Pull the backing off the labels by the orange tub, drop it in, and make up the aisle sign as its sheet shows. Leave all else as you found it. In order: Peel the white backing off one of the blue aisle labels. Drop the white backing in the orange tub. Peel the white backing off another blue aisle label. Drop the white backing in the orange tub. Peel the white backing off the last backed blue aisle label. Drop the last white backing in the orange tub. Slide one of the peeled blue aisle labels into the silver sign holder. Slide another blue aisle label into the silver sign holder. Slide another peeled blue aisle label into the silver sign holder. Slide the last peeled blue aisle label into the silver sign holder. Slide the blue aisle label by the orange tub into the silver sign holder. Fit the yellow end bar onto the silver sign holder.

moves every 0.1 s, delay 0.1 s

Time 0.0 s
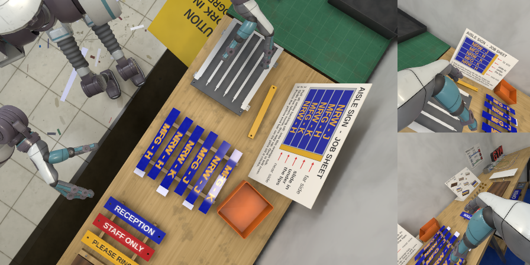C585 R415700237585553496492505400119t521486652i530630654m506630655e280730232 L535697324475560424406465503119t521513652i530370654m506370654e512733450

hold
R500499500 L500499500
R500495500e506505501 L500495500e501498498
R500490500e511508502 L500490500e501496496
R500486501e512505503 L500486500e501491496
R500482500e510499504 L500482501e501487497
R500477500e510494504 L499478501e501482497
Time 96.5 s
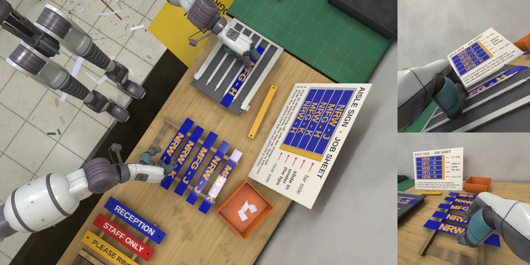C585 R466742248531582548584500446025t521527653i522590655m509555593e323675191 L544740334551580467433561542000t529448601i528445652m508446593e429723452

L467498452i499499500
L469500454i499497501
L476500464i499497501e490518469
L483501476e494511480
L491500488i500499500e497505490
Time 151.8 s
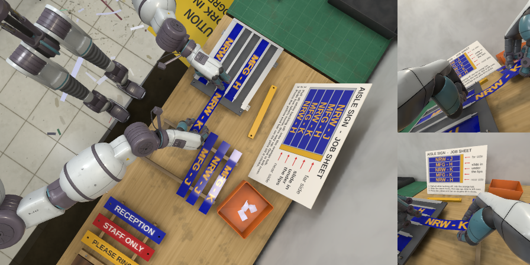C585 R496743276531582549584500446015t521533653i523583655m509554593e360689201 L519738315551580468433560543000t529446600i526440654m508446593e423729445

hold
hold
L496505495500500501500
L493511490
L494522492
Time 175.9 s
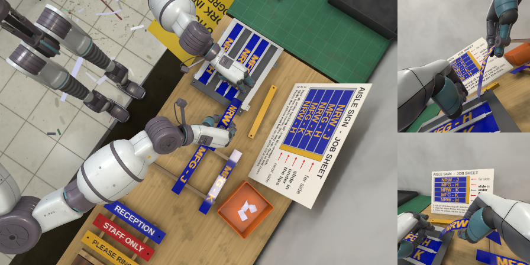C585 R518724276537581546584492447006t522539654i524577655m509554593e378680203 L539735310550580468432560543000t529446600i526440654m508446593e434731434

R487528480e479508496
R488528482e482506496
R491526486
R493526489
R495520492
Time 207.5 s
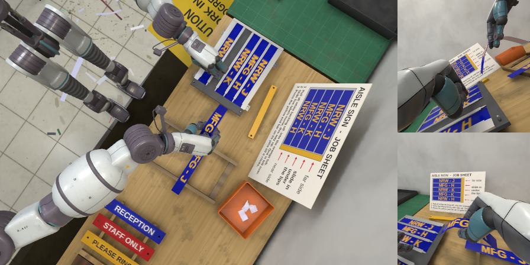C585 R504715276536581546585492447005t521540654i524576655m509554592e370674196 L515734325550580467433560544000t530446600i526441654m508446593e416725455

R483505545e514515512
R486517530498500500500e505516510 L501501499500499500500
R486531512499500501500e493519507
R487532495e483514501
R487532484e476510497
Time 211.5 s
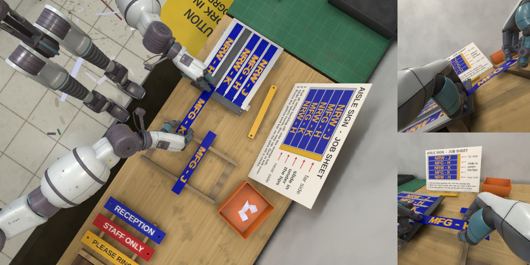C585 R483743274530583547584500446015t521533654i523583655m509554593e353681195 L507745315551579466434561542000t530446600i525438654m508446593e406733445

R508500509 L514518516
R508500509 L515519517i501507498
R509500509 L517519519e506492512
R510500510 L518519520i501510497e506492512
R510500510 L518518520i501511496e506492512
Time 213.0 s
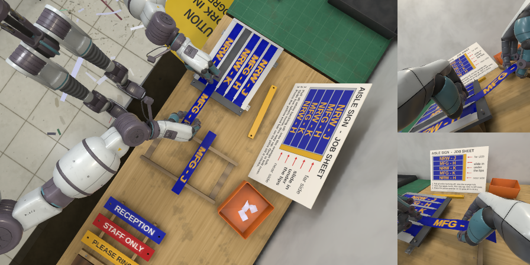C585 R489743282530583547584500446015t521533653i523583655m509554593e360685199 L509738318551580467433561543000t530446600i527445652m508446593e412731448

Le500499500
hold
Li499498500
hold
hold
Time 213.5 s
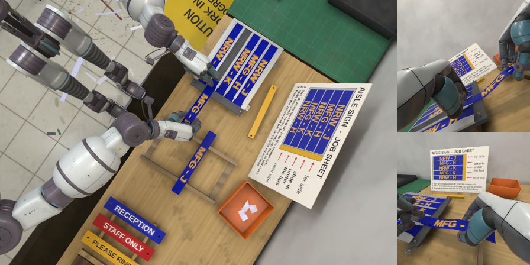C585 R489743282530583547584500446015t521533653i523583655m509554593e361684199 L509738318551580467433560543000t530446600i526441653m508446593e412730448

hold
Li500499501
L499506499
L498513497501500500500i500499500
L498522498
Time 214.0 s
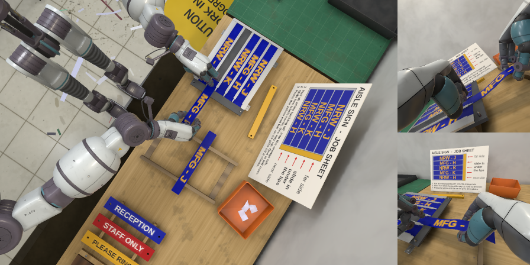C585 R489743282530583547584500446015t521533653i523583655m509554593e361684199 L509739318551580467433560543000t530446600i526440654m508446593e411731447

L501529501i500502500
R501501502 L504527506
R503501506 L507524512i500503499e495498506
R506503507501500501500 L513524516i500502499e501496509
L519523519i501508498e504494511
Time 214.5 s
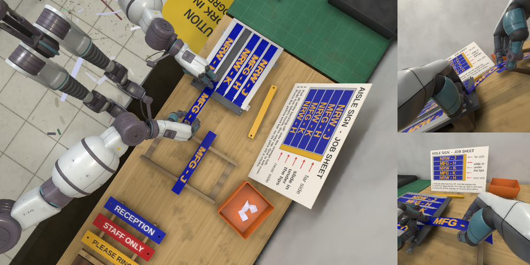C585 R488743283530583547584500446015t521533653i523583655m509554593e362685200 L508745319552578466434562543000t530445600i524432656m508446593e407731449

R506500501500500500500 L521522520i502513496e506493511
R504499499 L521521520i502514496e506493510
L516515517i502515495e508492510
L513504511i503517495e512492508
L506492500i503519494e514495502
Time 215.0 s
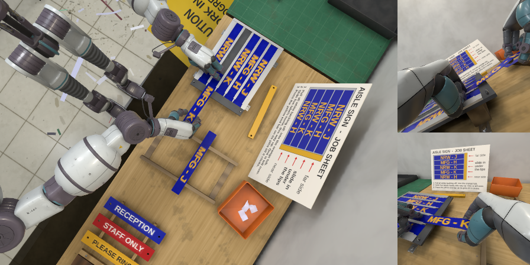C585 R489743284530583548584500446015t521533653i523583655m509554593e362686200 L514745328552579466434562543000t530445599i524429657m508446593e410726455

L496482488i503518494e514500494
L488480480i502512496e510505488
L485485479e504508484
Rt500501501 L488494484i500498501e499507487
Li499496501e499504493
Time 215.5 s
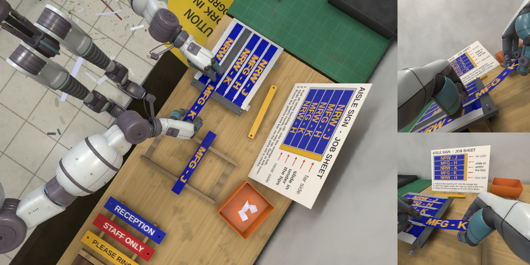C585 R490742284530583548584500446015t521533653i523583655m509554593e362685200 L511739321551580468433560543000t530446600i527444652m508446593e413729450

hold
hold
Rt500500499 Li500499501
hold
hold
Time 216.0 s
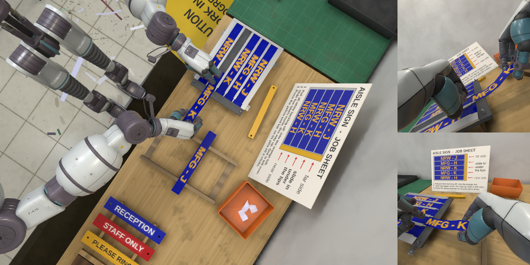C585 R490742284530583548584500446015t521533653i523583655m509554593e362685200 L511738320551580468433560543000t530446600i526440654m508446593e413729450

R499503500 L499502500
Li500501500
Li500502500
L499501500i500501500
hold
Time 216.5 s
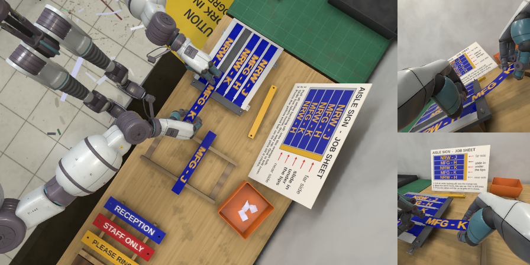C585 R490743284530583548584500446015t521533653i523583655m509554593e362686200 L510738320551580468433560543000t530445600i526441653m508446593e413729450

L499502499
L497506495500499500500
L495512491
L496522493
R500501500 L501528500e488504497
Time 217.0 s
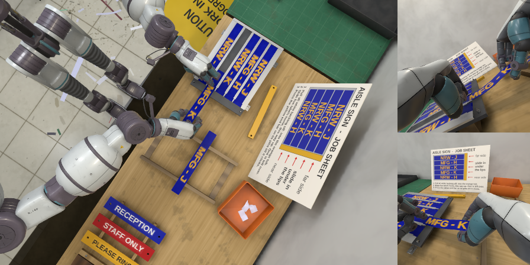C585 R490743284530583548584500446015t521533653i523583655m509554593e362686200 L509742318551580468433560543000t530446600i526440654m508446593e409732446

R503501504 L505525508
R505501508 L509525514
R509502510 L515523518
R512501510 L520522521
R513500511 L521521521i500508498
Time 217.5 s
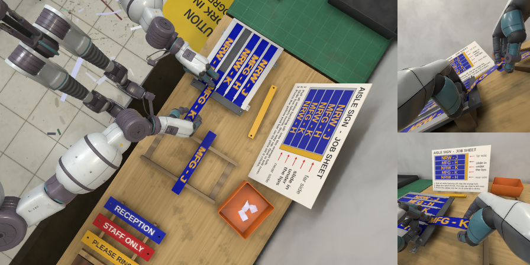C585 R491743287530582548584500446015t521533653i523583655m509554593e365687202 L510746322552578466434562542000t530445600i525431656m508446593e407730451

R510499509e511501503 L519521520i501510497
R507499504 L519520520i502512497
L520520520i502515496
L521520522i502517495
L520521521t499501501i502518495
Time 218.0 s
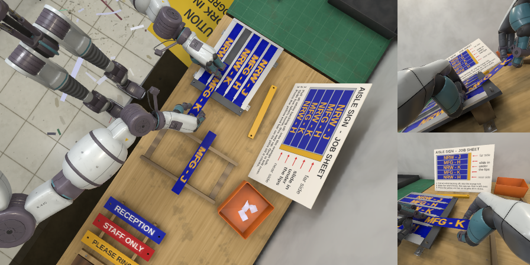C585 R493743290530583548584500446015t521533653i523583655m509554593e368688203 L516746331552578466434562542000t530444599i524429657m508446593e410725458

L520521522t499501501i502518495
L520519522503498503500i503519494e508489512
L515509516t500501501i503520493e513488512
L509497508i503521493e515489509
L498488493i504524491e513496500
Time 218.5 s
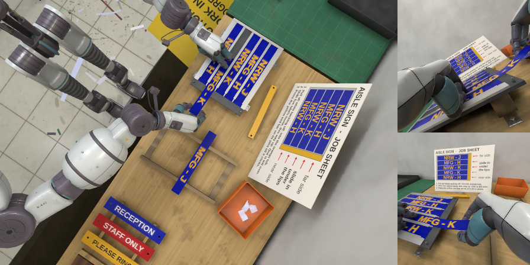C585 R494743290530583548584500446015t521533653i523583655m509554593e368688203 L522745339551579466433562542000t529446600i525436655m508446593e414719464

L487482479t500499499i504520492e509504490
L476483465i503514493e503516477
L471491459i500502499e497523469
L476498465i499496501e494521472
L485498476i498491504e495514480
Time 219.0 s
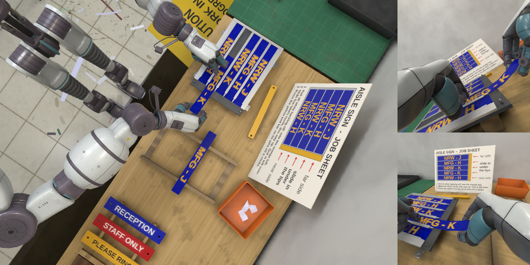C585 R494743290530583548584500446015t521533653i523583655m509554593e369688203 L513739325551580468432560542000t529446600i527448650m508446593e415727453

L492501489i499493503e498506491
hold
Li500501500
L500500500i500501500
R499502500
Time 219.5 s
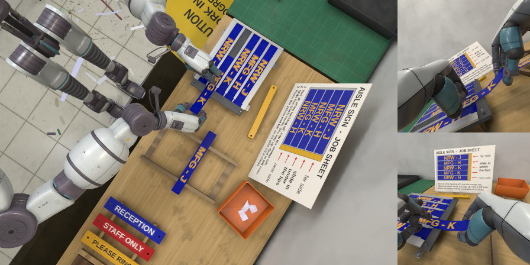C585 R494742290530583547584500446015t521533653i523583655m509554593e369687203 L511738320551580468432560542000t529445600i526440654m508446593e415728451

hold
hold
L501502500
hold
hold
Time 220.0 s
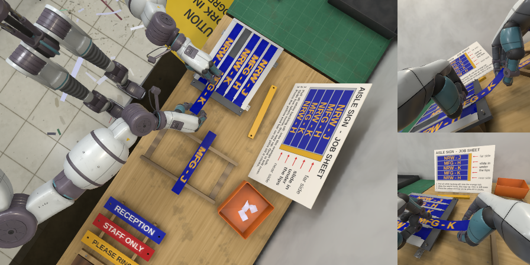C585 R494742290530583548584500446015t521533653i523583655m509554593e368688203 L511738320551580468432560543000t529445600i526440654m508446593e415728450

hold
L496505495
L492511490500501499500
L494521492
L499529499
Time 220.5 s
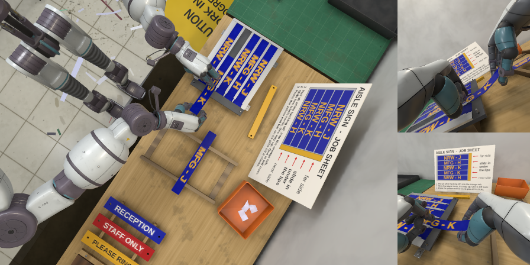C585 R494743290530583548584500446015t521533653i523583655m509554593e368688203 L509742317551580468433560543000t529445600i526440654m508446593e412731448

L506526509
L511524517
L518524524
L523522528e506488519
L526521530i500507498e509486520
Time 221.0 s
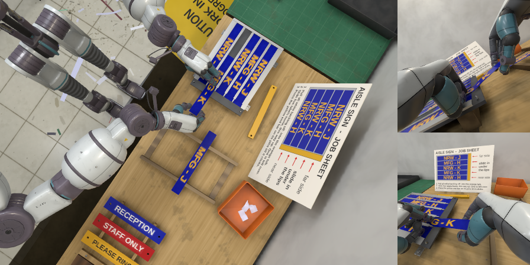C585 R493743290530582548584500446015t521533653i523583655m509554593e368688203 L512746324552578465435563543000t529445599i525430656m508446593e409728453

L525520530i501513496e509486519
L525520530i502514496e508487516
L525521529i502517495e507487516
L524521528t500501500i503518494e507487514
L525521529503498503500i503519494
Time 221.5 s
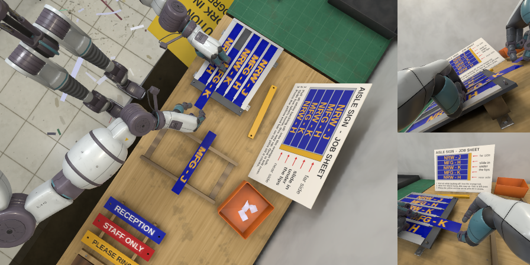C585 R493743290530582548584500446015t521533653i523583655m509554593e368688203 L520745336552577465435563543000t529445599i524431656m508446593e412722461

L524522530i503520493
L525522531i503522493
L525522531i504522492
L525522531i504523492
L524523531i503521492
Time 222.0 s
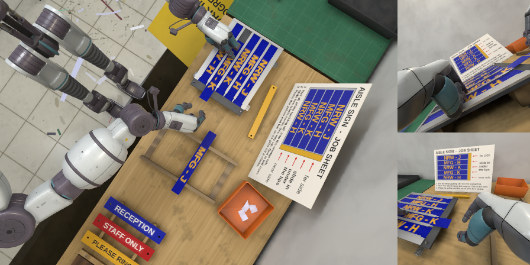C585 R493743290530582548584500446015t521533653i523583655m509554593e368688203 L530745350552578465435563543000t529445600i526433656m508446593e415713471

L524523531
L524524531i504522492
L522522529i505526490
L521516527i505527489e511483512
L516507520e512482512
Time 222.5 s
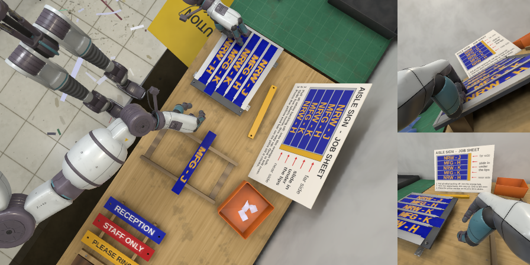C585 R493743290530582548584500446015t521533653i523583655m509554593e368688203 L538744363552578465435563543000t529445600i525438654m508446593e418705477

L506495507i505524490e511484510
L495485491
L481484472
L472489458t501498499i501506498
L467498453i499496501e498526477
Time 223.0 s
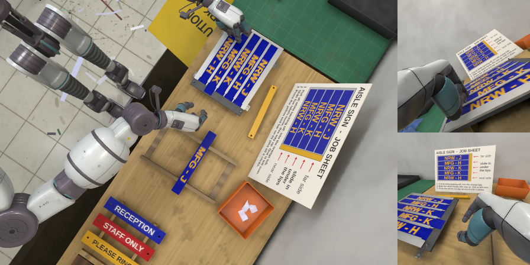C585 R494742290530583547584500446015t521533653i523583655m509554593e369687203 L534739355551579467433561543000t529449601i527448651m508446593e421704477

L468500453i499493503e498528474
L469500454t500498499e496529472
L468501454i499496502e495530468
L468500454e494529466
L469501456e493528466
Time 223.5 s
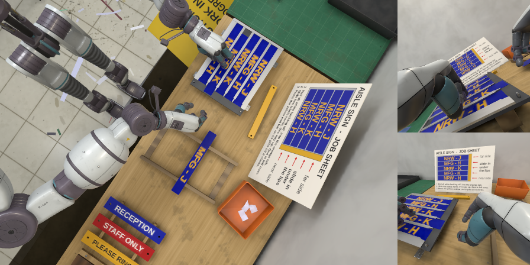C585 R494742290530583547584500446015t521533653i523583655m509554593e369687203 L518738331551580468433561543000t530446600i526440654m508446593e419720461

L475500465e494522472
L483501476
L492502489
hold
hold
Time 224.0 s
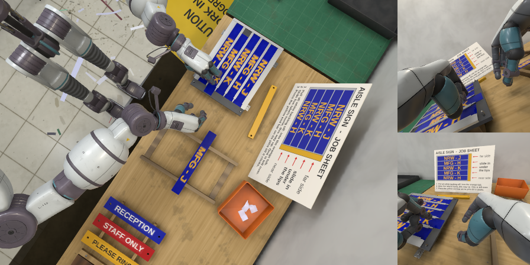C585 R494742290530583548584500446015t521533653i523583655m509554593e368688203 L511738320551580468433561543000t530446600i526440654m508446593e417727452

hold
R495501493t500498500i500502500 L500510500
R491499486t500495501i499505500 L501520501500500501500
R487496480 L501529503
R486491478t500497500e481485487 L503531506
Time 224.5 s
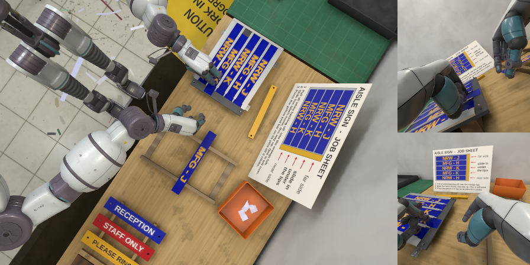C585 R491741285530583548584500446021t521529654i522587655m509554593e364686200 L511744320551580467433560543000t530446600i526440654m508446593e414728452

R490480474e484476484 L508525514
R500473469500500501500 L516525523
R520478465 L525524529i501506498
R536486466e512480493 L527522530i501507498e507486519
R536493474e516485496 L527522531i501508498e508485519
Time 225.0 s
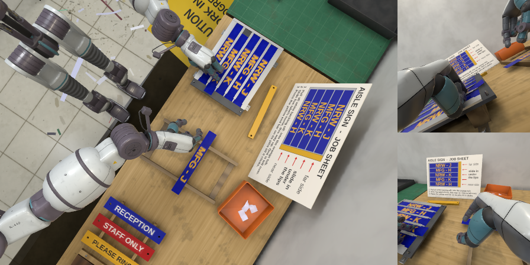C585 R494731269530583548584500446022t521528653i522588655m509554593e361674194 L515746329551578465434562542000t530445599i525431656m508446593e413723458

R526495481e512489498 L526521531i501512497e507486517
R514498490 L526522532i501511497e505487515
L528522532i501514496e507487514
L527521531i501515495
L526520531i501516495
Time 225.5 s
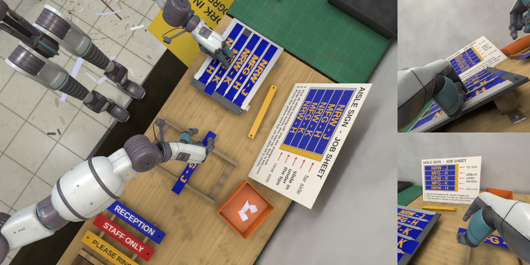C585 R500730264530583548584501446022t521528653i522588655m509554593e364672194 L524745342551578464435562543000t530445599i525429657m508446593e416715468

L523511525i502518494
L515499515i503519494
L503489499i503519494
L489483482i503517494e513498496
L476484465i502514494
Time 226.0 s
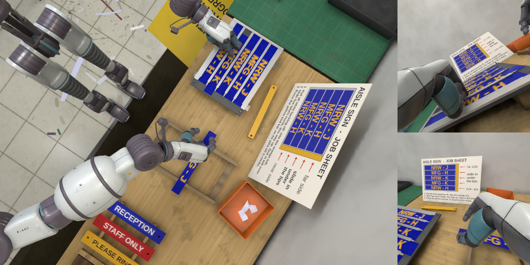C585 R502730265530583547584500446022t521528653i522588655m509554593e365672193 L527741346550580467433560543000t529446600i526444652m508446593e421710472

L470490456i500501500
L467498452i497497501
L469499454i496495502e495529465
L476499464i499497501
L484500476i499499500
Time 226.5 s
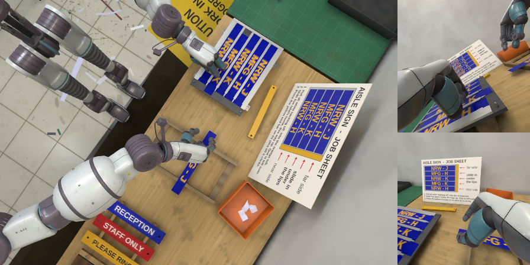C585 R501729264530583547584500446022t521528653i522588655m509554593e364671193 L514738324551580468433560543000t529446600i527441653m508446593e420722459

L491502489
hold
hold
hold
L500502500
